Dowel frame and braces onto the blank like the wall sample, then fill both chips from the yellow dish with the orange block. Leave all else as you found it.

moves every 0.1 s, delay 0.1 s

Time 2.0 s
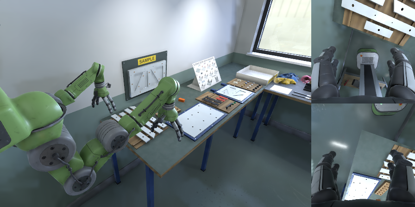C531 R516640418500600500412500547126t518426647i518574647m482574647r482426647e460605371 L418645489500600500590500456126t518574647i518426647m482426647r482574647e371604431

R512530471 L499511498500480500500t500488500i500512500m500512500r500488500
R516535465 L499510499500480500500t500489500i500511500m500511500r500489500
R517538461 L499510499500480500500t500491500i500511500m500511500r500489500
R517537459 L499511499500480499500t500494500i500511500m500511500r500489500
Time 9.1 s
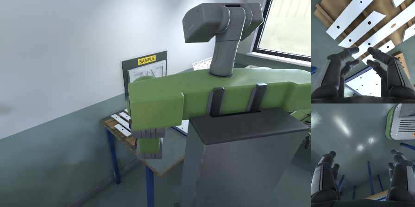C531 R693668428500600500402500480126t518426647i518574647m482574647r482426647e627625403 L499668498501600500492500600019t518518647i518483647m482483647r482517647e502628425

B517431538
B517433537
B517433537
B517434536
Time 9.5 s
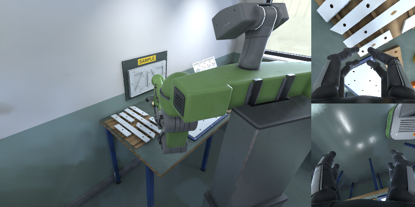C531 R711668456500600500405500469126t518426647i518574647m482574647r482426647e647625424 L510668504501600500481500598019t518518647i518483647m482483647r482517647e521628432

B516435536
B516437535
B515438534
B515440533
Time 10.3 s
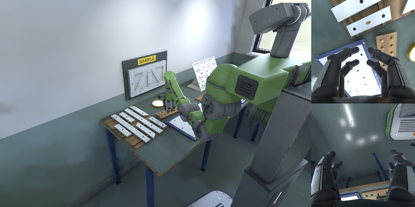C531 R735668510500600500413500451126t518426647i518574647m482574647r482426647e678625466 L528668519501600500463500593019t518518647i518483647m482483647r482517647e553628450

B512450527
B511452526
B511455525
B510457524
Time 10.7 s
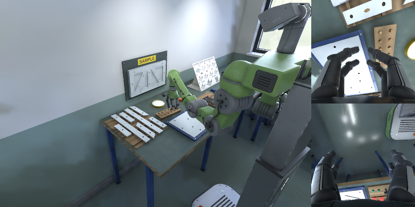C531 R741668533500600500417500445126t518426647i518574647m482574647r482426647e688625484 L535668526501600500455500590019t518518647i518483647m482483647r482517647e565628458

B510460522
B509463520
B508466519
B507469517
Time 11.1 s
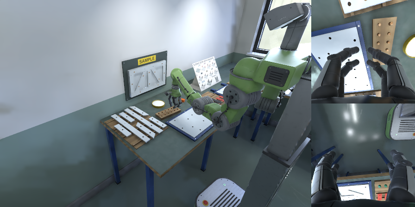C531 R745668552500600500420500439126t518426647i518574647m482574647r482426647e695625499 L540668531501600500450500587019t518518647i518483647m482483647r482517647e573628466

B506471516
B506474514
B505477513
B504481510
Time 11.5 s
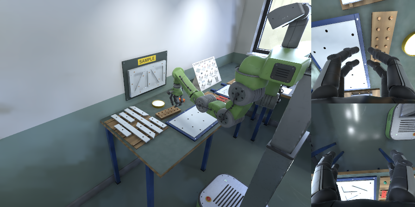C531 R747668565500600500423500436126t518426647i518574647m482574647r482426647e699625510 L543668535501600500446500584019t518518647i518483647m482483647r482517647e579628471

B503484509
B503487507
B503491506
B502494503
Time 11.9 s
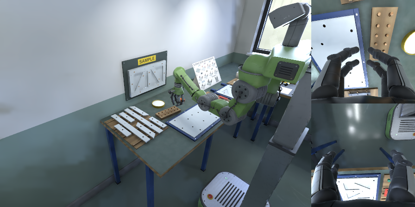C531 R748668573500600500425500434126t518426647i518574647m482574647r482426647e701625515 L545668538501600500444500583019t518518647i518483647m482483647r482517647e582628474

hold
hold
hold
hold
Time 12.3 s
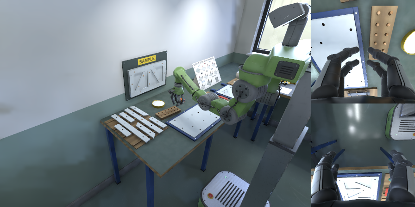C531 R748668574500600500425500434126t518426647i518574647m482574647r482426647e702625516 L545668538501600500444500583019t518518647i518483647m482483647r482517647e582628475

hold
hold
L502506506
L504513514
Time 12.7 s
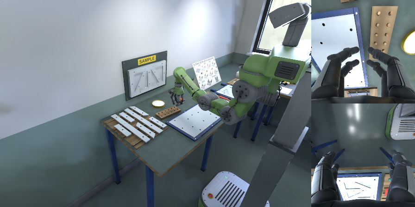C531 R748668574500600500425500434126t518426647i518574647m482574647r482426647e702625516 L545668539501600500444500583019t518518647i518483647m482483647r482517647e582628475

L506520522
L507523527
L508525531501499501500
L509523532
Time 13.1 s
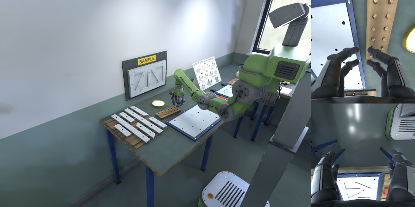C531 R748668574500600500425500434126t518426647i518574647m482574647r482426647e702625516 L547677549501600499444501583019t518518647i518483647m482483647r482517647e582630483

L509518529
L506512522
L503506512
L501502504501499500500
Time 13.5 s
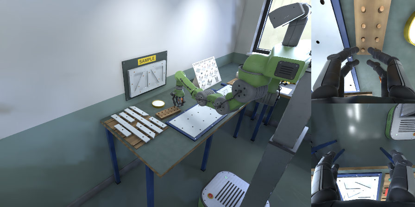C531 R748668574500600500425500434126t518426647i518574647m482574647r482426647e702625516 L551684560500600499443501582019t518518647i518483647m482483647r482517647e582628490

hold
hold
L504506498
L507512498
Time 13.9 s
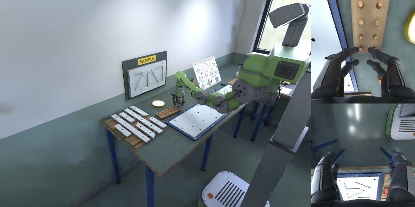C531 R748668574500600500425500434126t518426647i518574647m482574647r482426647e702625516 L551684560500600500442500582019t518518647i518483647m482483647r482517647e582629490

L507516498500499500500
L504514498
L502509498
hold
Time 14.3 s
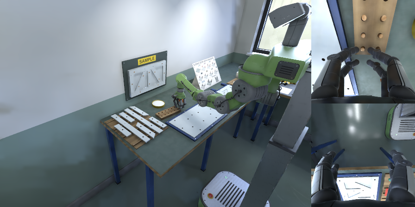C531 R748668574500600500425500434126t518426647i518574647m482574647r482426647e702625516 L553691560500600500442500581019t518518647i518483647m482483647r482517647e584631489

hold
hold
Lt500495500i500505500m500505500r500495500
hold
Lt500495500i500505500m500505500r500495500
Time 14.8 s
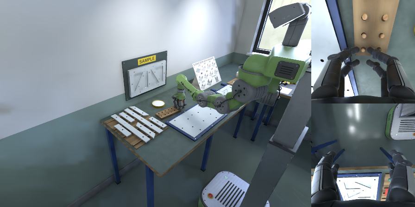C531 R748668574500600500425500434126t518426647i518574647m482574647r482426647e702625516 L553691560500600500442500581012t518514647i518486647m482486647r482514647e584631489

Lt500495500i500505500m500505500r500495500
Lt500495500i500505500m500505500r500495500
Lt500500499i500501500m500505500r500495500
Lt500501500m500505500r500495500
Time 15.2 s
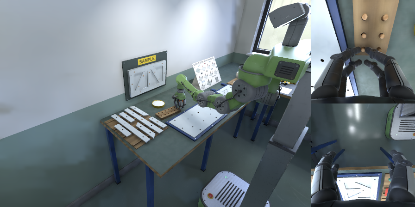C531 R748668574500600500425500434126t518426647i518574647m482574647r482426647e702625516 L553691560500600500442500581007t518511647i518488647m482491647r482509647e584631489

Lt500497499i500504499m500502499r500498499
Lt500492498i500508497m500506497r500494497
hold
L500494499
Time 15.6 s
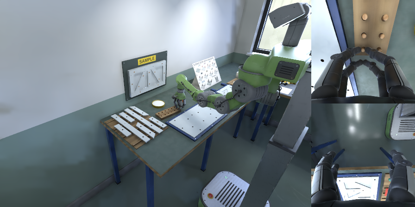C531 R748668574500600500425500434126t518426647i518574647m482574647r482426647e702625516 L553691560500600500442500581006t518510647i518488647m482494646r482506646e584631489

L501484498i500508497
L510477495
L526478489
L541485484
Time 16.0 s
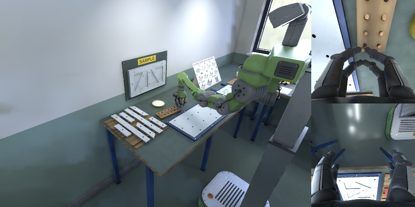C531 R748668574500600500425500434126t518426647i518574647m482574647r482426647e702625516 L558684558500600500442500581005t518510647i518488647m482494646r482506646e586632487

L549493482
L551498481
L552499481
L552499481
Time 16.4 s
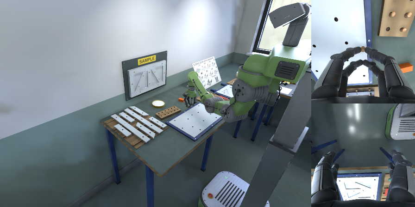C531 R748668574500600500425500434126t518426647i518574647m482574647r482426647e702625516 L578682551499600501442499581005t518510647i518488647m482494646r482506646e597639478

L552499480
L552500480
L552500481
L552500481
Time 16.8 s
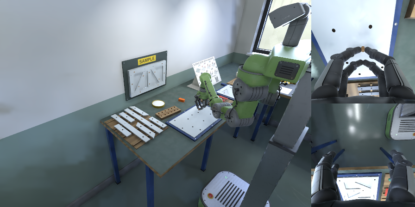C531 R748668574500600500425500434126t518426647i518574647m482574647r482426647e702625516 L599682543500600501442499581005t518510647i518488647m482494646r482506646e606643469

L552501481
L551504481
L549508482
L540514485
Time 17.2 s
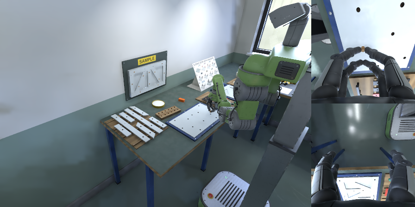C531 R748668574500600500425500434126t518426647i518574647m482574647r482426647e702625516 L620683535499600500442499581005t518510647i518488647m482494646r482506646e613646463

L526519489
L512517494
L504509497
hold
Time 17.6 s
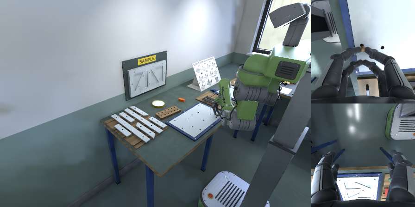C531 R748668574500600500425500434126t518426647i518574647m482574647r482426647e702625516 L627690533500600500442500581005t518510647i518488647m482494646r482506646e615650460

L500499499
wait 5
L499500499
L499501497
L499503496
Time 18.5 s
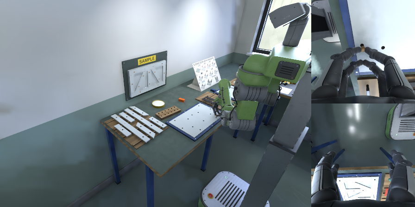C531 R748668574500600500425500434126t518426647i518574647m482574647r482426647e702625516 L627690533500600500442500581005t518510647i518488647m482494646r482506646e615650460

L499504496
L499505498
L500506499
L500505499
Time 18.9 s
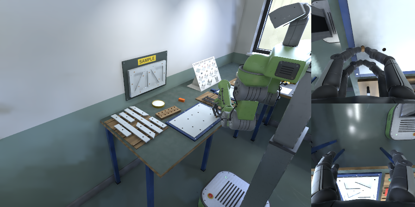C531 R748668574500600500425500434126t518426647i518574647m482574647r482426647e702625516 L627692532500600500442500581005t518510647i518488647m482494646r482506646e615651459

hold
L499501499
hold
hold
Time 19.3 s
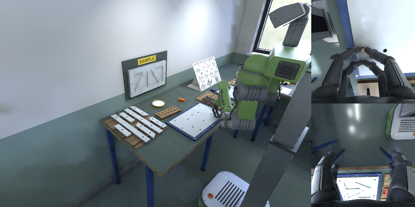C531 R748668574500600500425500434126t518426647i518574647m482574647r482426647e702625516 L627693532500600500442500581005t518510647i518488647m482494646r482506646e615652459

Lt500497499i500505499m500502499r500498499
Lt500499500i500501500m500501500r500499500
Lt500501500i500499500m500499500r500501500
Lt500502500i500498500m500498500r500502500
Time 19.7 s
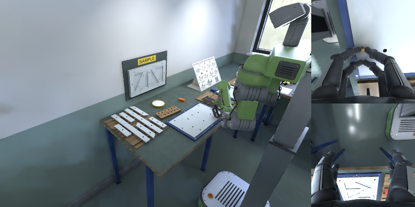C531 R748668574500600500425500434126t518426647i518574647m482574647r482426647e702625516 L627693532500600500442500581007t518510647i518487647m482493646r482507646e615652459

Lt500503500i500498500m500498500r500502500
Lt500503500i500497500m500497500r500503500
Lt500508500i500492500m500492500r500508500
Lt500508500i500492500m500492500r500508500
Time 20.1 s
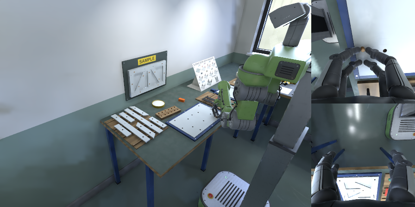C531 R748668574500600500425500434126t518426647i518574647m482574647r482426647e702625516 L627693532500600500442500581013t518514647i518485647m482489646r482511646e615652459

Lt500507500i500492500
Lt500504500
L500494499
L500482499t500499500i500502500
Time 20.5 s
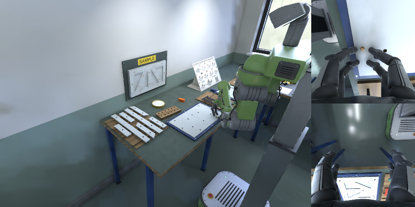C531 R748668574500600500425500434126t518426647i518574647m482574647r482426647e702625516 L627692532500600500442500581026t518521646i518478646m482483646r482517646e615652459

L500471499t500496499i500505499m500504499r500496499
L500466499t500495498i500507498m500506498r500494498
L501471498t500499501i500502501m500499501r500501501
L500484498t500499500i500502500m500501500r500499500
